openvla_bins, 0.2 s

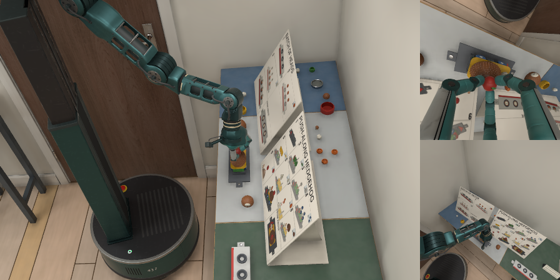R 98 37 1752, 16 47 87, 15 -88 45, 22, tips 0 -20 151, 17 10 151, -16 9 151. Base. Camera 1417, -12 -67 -73

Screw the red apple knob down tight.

128 128 129 136 172 176 12 128 128 128 128 128 128 128 128 128 128 128 128
